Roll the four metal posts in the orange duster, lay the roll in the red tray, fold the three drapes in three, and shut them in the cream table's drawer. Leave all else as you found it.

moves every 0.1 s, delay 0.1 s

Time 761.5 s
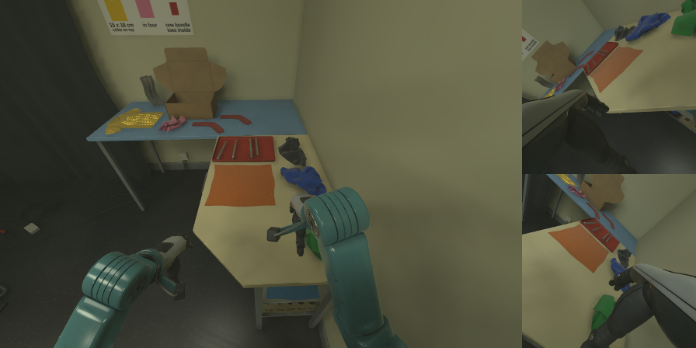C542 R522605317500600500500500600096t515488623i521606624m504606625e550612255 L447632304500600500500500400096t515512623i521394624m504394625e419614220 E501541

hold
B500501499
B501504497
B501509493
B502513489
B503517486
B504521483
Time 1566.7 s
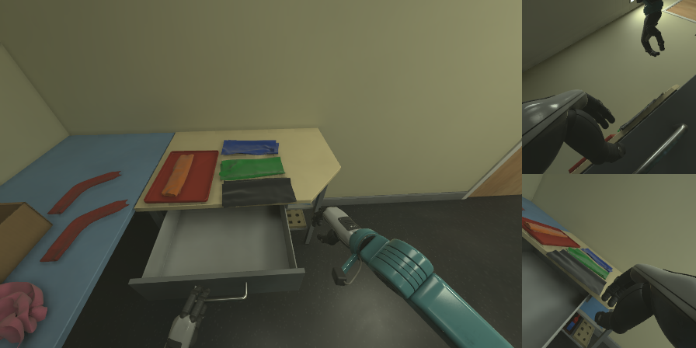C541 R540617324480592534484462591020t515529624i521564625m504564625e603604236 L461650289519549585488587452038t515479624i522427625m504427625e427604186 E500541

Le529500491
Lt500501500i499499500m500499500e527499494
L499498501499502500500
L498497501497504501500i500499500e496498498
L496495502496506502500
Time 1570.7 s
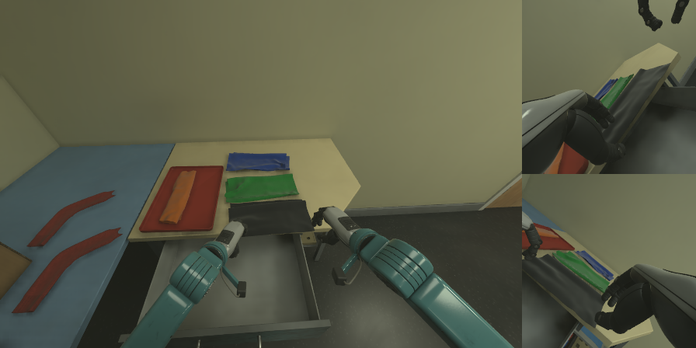C542 R540617323480592534484463591020t515529624i521564625m504564625e603604235 L483634323509594532475534409039t515480624i521426625m504426625e429617230 E500541

hold
hold
hold
hold
hold
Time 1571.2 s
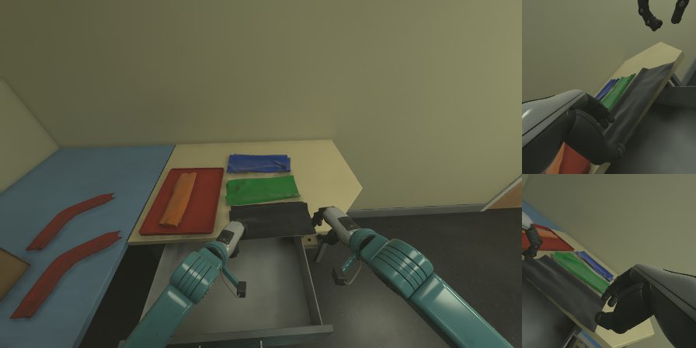C541 R540617324480592534484462591020t515529624i521564625m504564625e603604236 L483634323509594533475534409039t515480624i521426625m504426625e429617231 E500541

hold
R500503502t500498500i500502500m500502500 L500501501t500501500i500499500m500499500
R499506504501499499500t500493500i500507500m500508500 L500502503501499500500e496499503
R498511507503498498500t500489500i500511500m500511500 L501503505503498499500e495499504
R498515510504498498500t500491500i500509500 L501504506504497499500e497499503
R497518512504498498500 L501505507504497499500e500500502
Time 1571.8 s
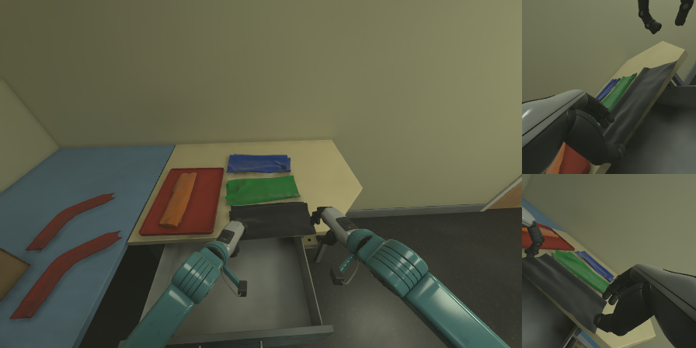C541 R539620326481591536481460590036t515522624i521572625m504573625e602605236 L484635325509593535477536410041t515481624i521425625m504425625e428617232 E500541

R497519513504498498500 L502505508504497499500e501500502
R497519513504498498500 L502505509504496499500e502500502
R498519513504498498500 L501504509504496499500e503500502
R497519513504498498500 L501504509505497499500e503501502
R497519513504498498500 L502505508505497499500e502501502
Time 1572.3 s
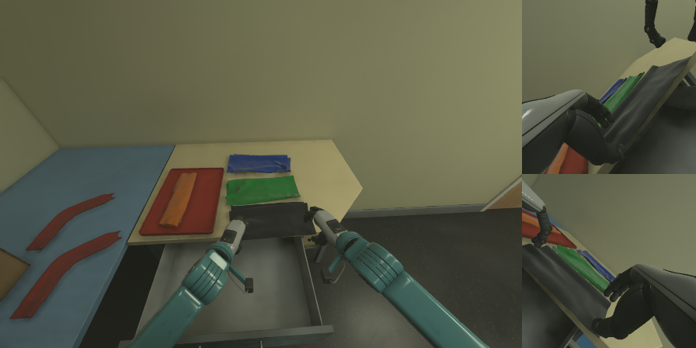C541 R538630333483589542476455586042t515518624i521575625m504575625e598608237 L484637330507590543484543411041t515481624i521425625m504425625e429617233 E500541

R497519513504498498500 L502506508504497499500e503500503
R498518511504498498500 L501506507504497499500e503500503
R499515508503499499500 L501507505e501500503
R499513505 L501507503502499500500e499499503
R499510503501500500500 L500508502501499500500e497499504
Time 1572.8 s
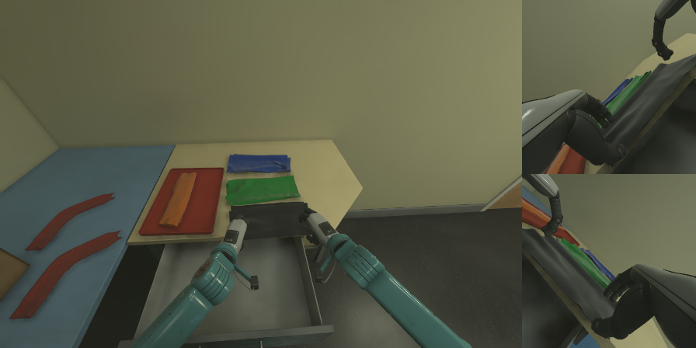C541 R536639339484587547473450582042t515518624i521575625m504575625e594609238 L485640334507587549488549414041t515481624i521425625m504425625e430617235 E500541

R500509502 L500509501e496499504
R500509501 L499509501
R500508501 L500508501
R500509500 L500508501
R500508501 L500507501
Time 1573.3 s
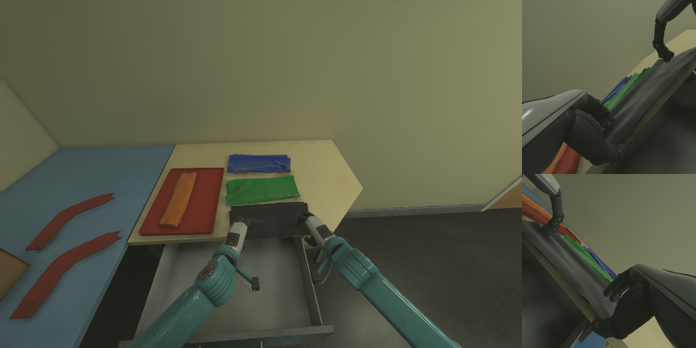C541 R536644340484587547473450582042t515518624i521575625m504575625e592611237 L485644334506587550489550414041t515481624i521425625m504425625e429617236 E500541

R500505501 L500506500
R500503501 L500504500
hold
hold
hold
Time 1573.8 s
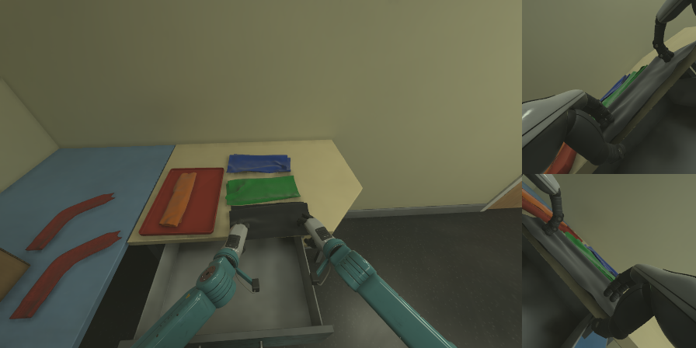C541 R536646340484587547473450582042t515518624i521575625m504575625e591611237 L485646335506587550489550414041t515481624i521425625m504425625e430617235 E500541

hold
hold
L500500499
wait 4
R500501500
hold
R500501499 L500501500
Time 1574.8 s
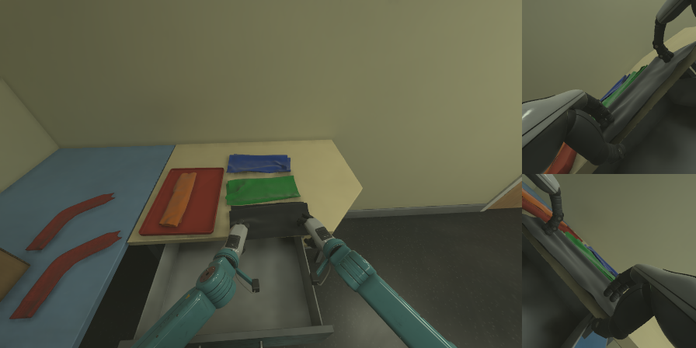C541 R536647340484587547473450582042t515518624i521575625m504575625e591611237 L485647334506587550489550414041t515481624i521425625m504425625e429617235 E500541

hold
R500501498 L501501499
R500500497 L501500498
R500500497 L500500497
R501500497 L500500497
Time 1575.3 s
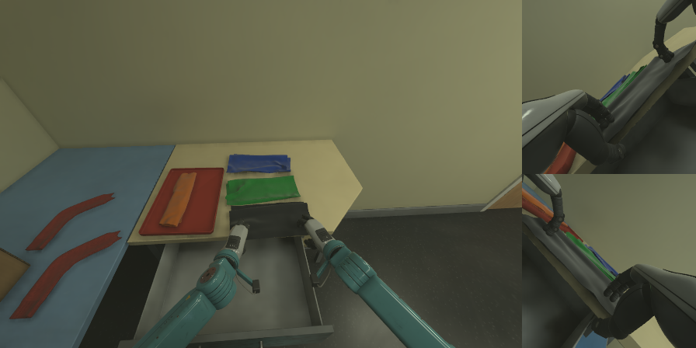C541 R536647339484587547473450582042t515518624i521575625m504575625e591611236 L485647334506587550489550414041t515481624i521425625m504425625e430617235 E500541

R501500496 L500500497
R500500496 L500500497
R500500496 L500501497
R500500496 L500501498
R501500496 L500500498
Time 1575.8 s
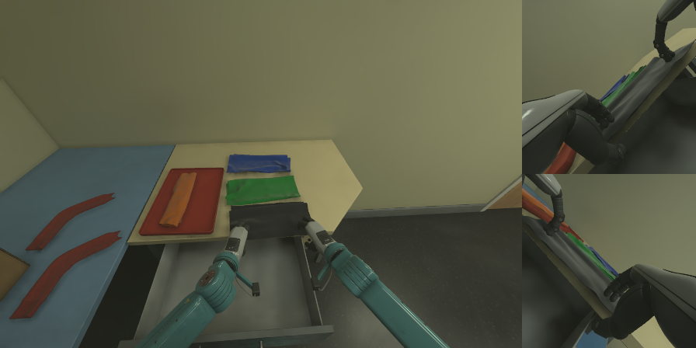C541 R537647337484587547473450582042t515518624i521575625m504575625e592611234 L485647332506587550489550414041t515481624i521425625m504425625e429617233 E500541

R500500497 L500500498
R500500498 L500500498
R500500498
hold
R500500500
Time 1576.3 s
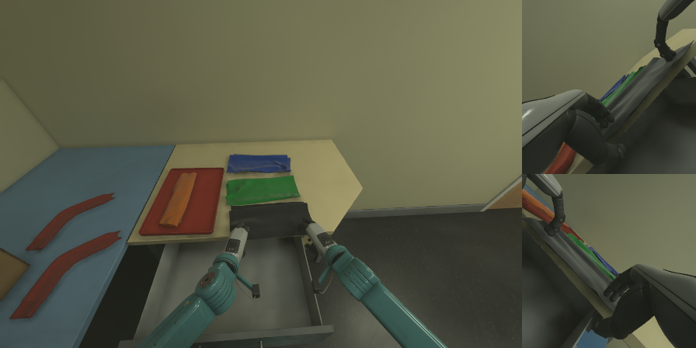C541 R537647336484587547473450582042t515518624i521575625m504575625e592611233 L485647331506587550489550414041t515481624i521425625m504425625e429617233 E500541

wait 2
R500500502 L500499501
R500499504 L500498503
R499498505 L500498505
R499498506 L499499505
R499499506 L499500505
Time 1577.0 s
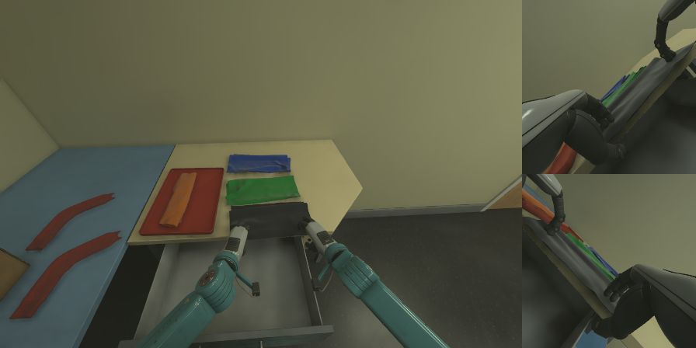C541 R537646338484587547473450582042t515518624i521575625m504575625e592611235 L485646333506587550489550414041t515481624i521425625m504425625e429617234 E500541

R500500506500500499500 L500501505
R500502505 L500501505
R500502505 L500501504
hold
hold
